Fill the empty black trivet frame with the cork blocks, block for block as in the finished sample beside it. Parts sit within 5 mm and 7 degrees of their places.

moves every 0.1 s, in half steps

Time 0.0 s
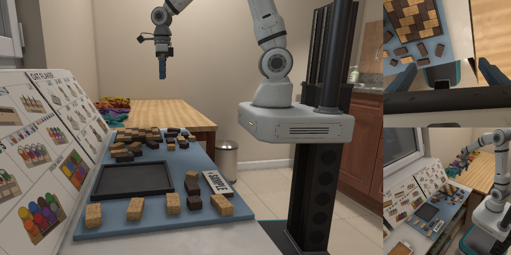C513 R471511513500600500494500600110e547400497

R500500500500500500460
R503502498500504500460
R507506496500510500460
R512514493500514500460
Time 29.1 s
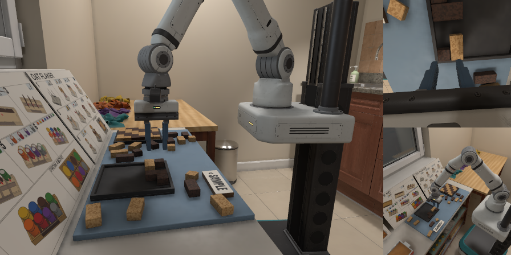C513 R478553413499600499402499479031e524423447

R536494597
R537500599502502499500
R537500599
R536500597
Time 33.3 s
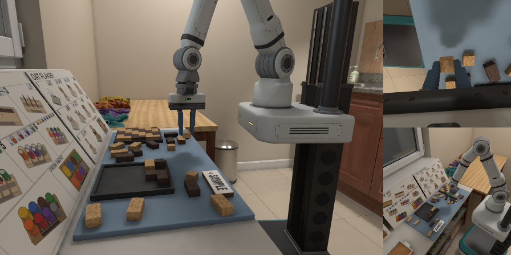C513 R496552443499600500402499480024e533410465

R483500385
R480500384
R480500384
R480500384
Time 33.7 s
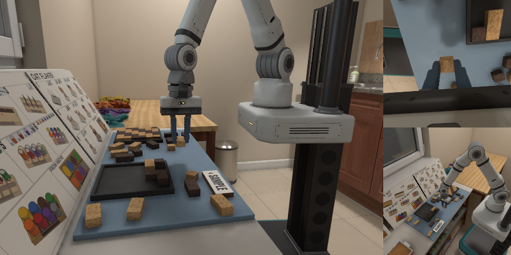C513 R492552419499600500402499480024e532415453

R481500386
R481500386
R483500385
R483502385
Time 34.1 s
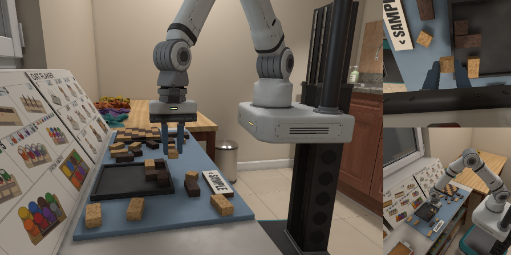C513 R489552396499600500402499480024e531422441

R484506394
R485510409
R489516430
R492522456
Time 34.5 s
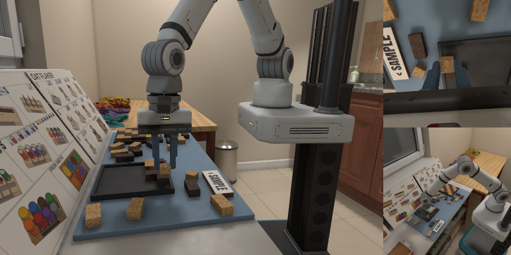C513 R486555379499600500402499480024e530431431

R496520477
R498510492
hold
hold
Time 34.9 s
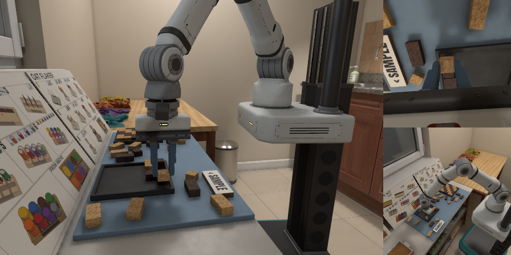C513 R485557377499600499402499480024e529434429

R499506503500498500500
R499512503
R501520502
R501524502
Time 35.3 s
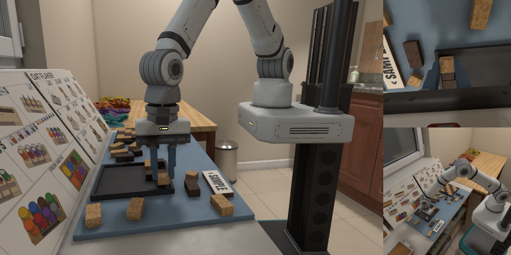C513 R485560377499600500402499479024e528435429

R503522501
R500514500
R500506500
R500502500
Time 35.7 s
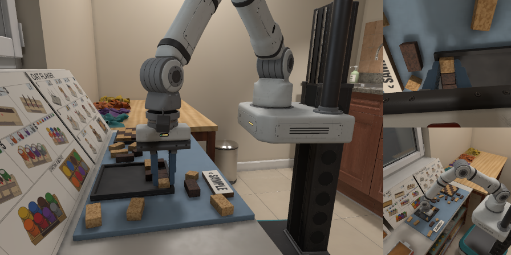C513 R485563377499600499402499479024e527437428

hold
hold
R500500500500500500510
R500500500500500500507
hold
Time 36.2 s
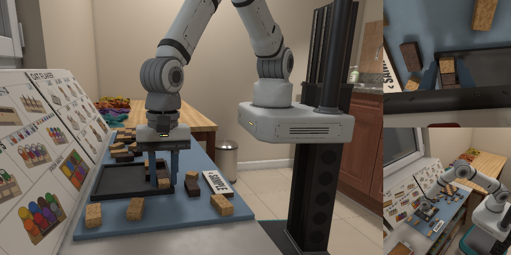C513 R485563377499600499402499479032e527437428

hold
R500488500
R500466500
R510454494500498500500
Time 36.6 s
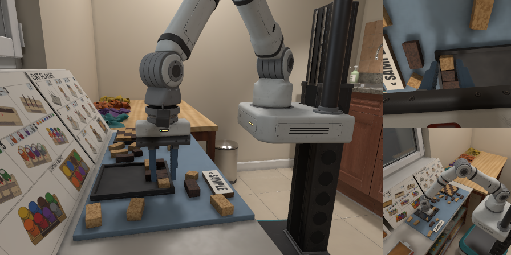C513 R485558377499600499402499479031e528435428

R526462485500494500500
R548478467502492499500
R571488451500490500500
R585492440500490500500
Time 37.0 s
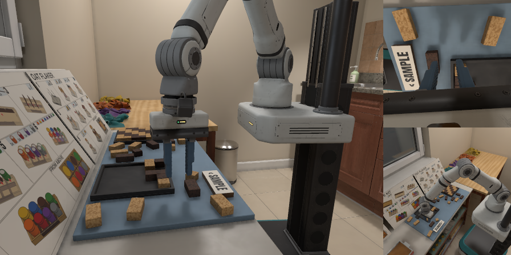C513 R496554369499600500404499474031e534432427

R593498438500490500500
R585504440500490500500
R575512451499490498500
R556520462499490498500
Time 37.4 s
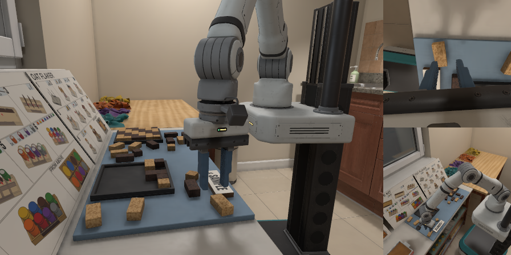C513 R513555358499600500406499467031e543433420

R536528474500492500500
R520524486
R507512496
hold
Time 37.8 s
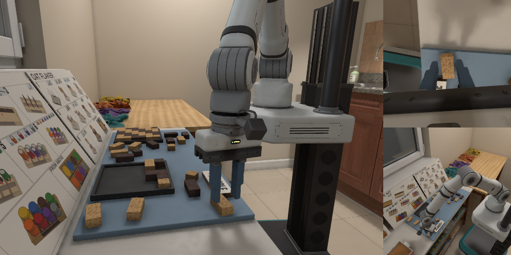C513 R517559355499600500407499464031e545436417

hold
R500500500
R500506500
R500518500
R500524500
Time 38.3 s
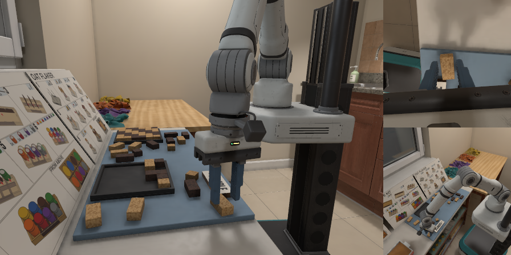C513 R517561355499600500407499464031e545437416

R500520500
R500510500
R500504500
hold
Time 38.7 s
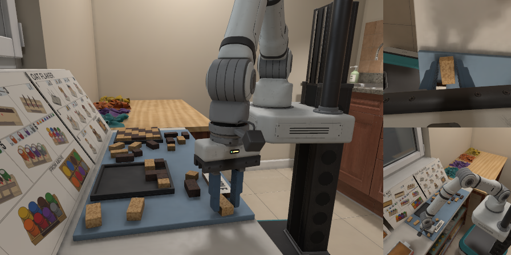C513 R517564355499600500407499464031e545439415

hold
R501500502500500500469
hold
hold
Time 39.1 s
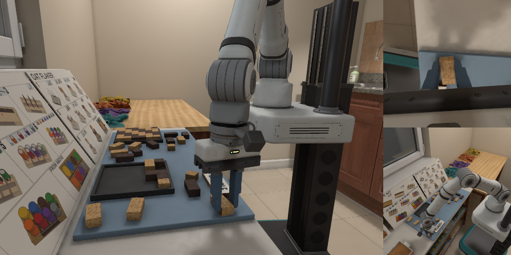C513 R517564356499600500407499464025e545439415

hold
R500494500
R500474500
R498452501
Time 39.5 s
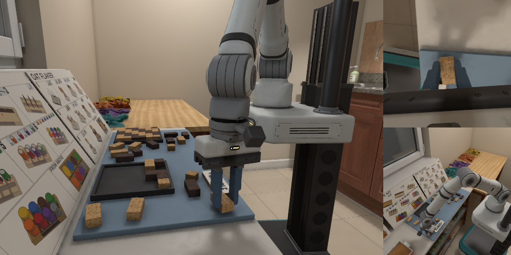C513 R517561355499600500407499464024e545438416

R489446513500502500500
R475458529500504500500
R457474549501506497500
R444484563502506499500
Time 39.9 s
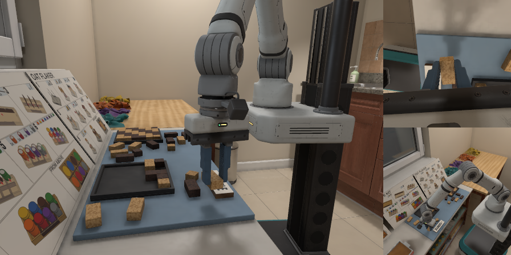C513 R510553363500600500406500467024e544431422

R438492572500508500500
R435496575500508500500
R435498575500508500500
R433500575500506500500
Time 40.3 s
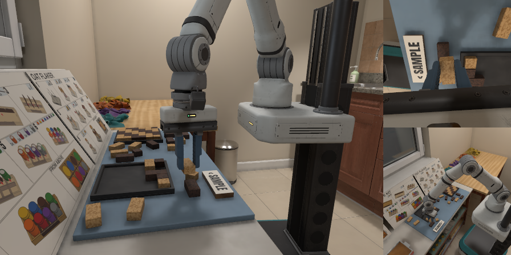C513 R497552378500600499404500472024e537427430

R434500574501506502500
R437502574501508502500
R444506566501508502500
R453514554500508500500
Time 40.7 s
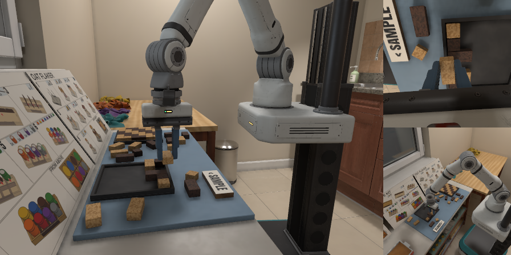C513 R485553392500600499403499477024e530426438

R468520535
R482522520500504500500
R493514511
hold
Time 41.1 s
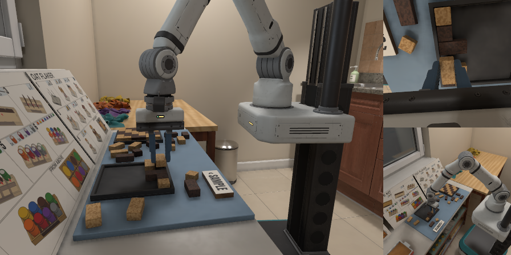C513 R481557396500600499402500480024e526428439

R500500500
hold
hold
hold
R500506500
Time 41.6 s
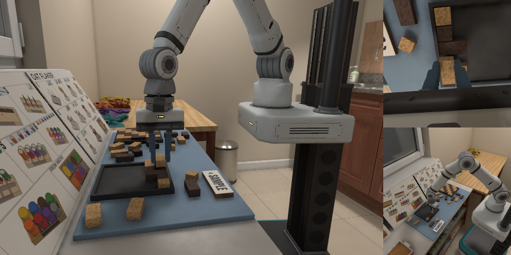C513 R482557396500600499402500480024e526428439

R500514500
R500522500
R500524500
R500522500
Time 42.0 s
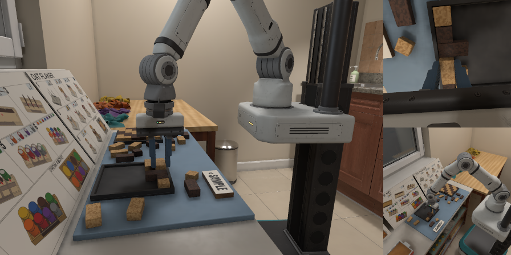C513 R482561396500600499402500480024e524430438

R500514500
R500506500
hold
hold
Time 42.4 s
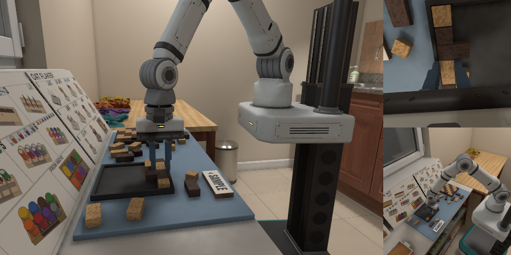C513 R481563396499600499402499480024e524431437

R500500500500500500510
R500500500500500500507
hold
hold
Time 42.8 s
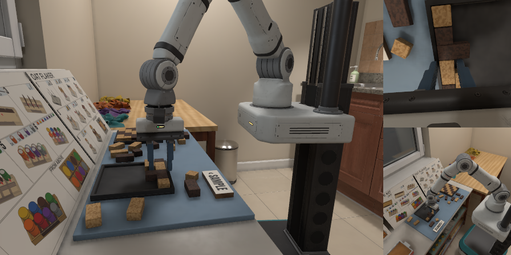C513 R481563396499600500402499480031e524431437

R500486500
R500464500
R503454512
R507462531
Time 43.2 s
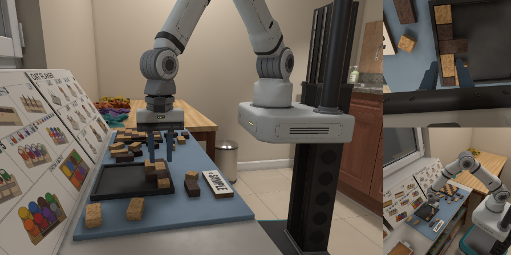C513 R482556397499600499402499480031e526428439

R510476559
R512484588502502499500
R518490608
R519494614500502500500
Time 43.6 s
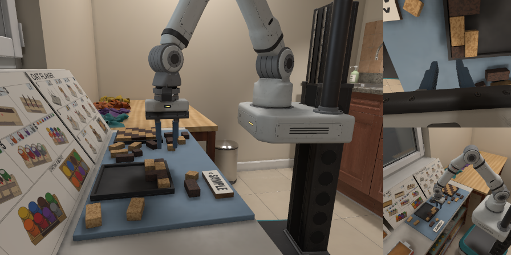C513 R485553416500600500402500480031e528420448

R518498617
R518500617
R518500617502502499500
R519500614
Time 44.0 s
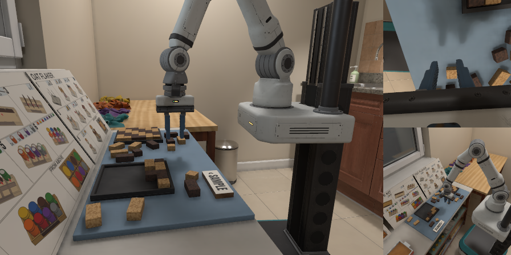C513 R488553439500600499402500482031e528414461

R518500617
R518500617
R518500617
R520502616503502501500
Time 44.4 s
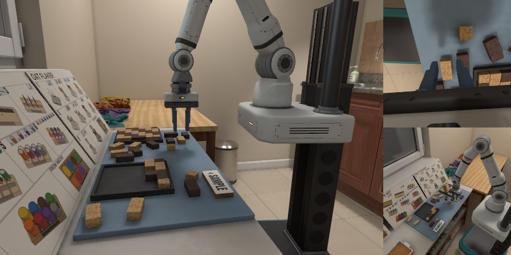C513 R492553463500600499402500482031e529410473

R518506608
R516514593
R508522569500502500500
R506530545
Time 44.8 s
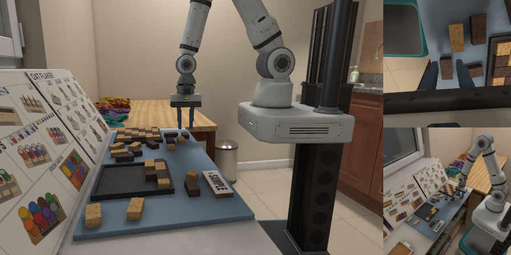C513 R495556481500600499401500483031e527409484

R503528524
hold
hold
hold
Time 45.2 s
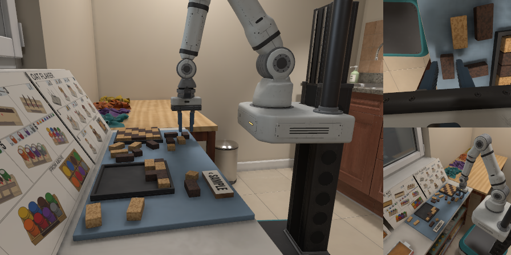C513 R496559482500600500401500483031e523412485

hold
R499512503
R499522503
R499522503
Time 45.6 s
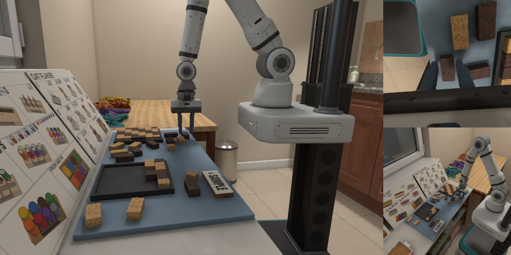C513 R495562483500600500401500483031e521413485

R500514500
R500506500
hold
hold
hold
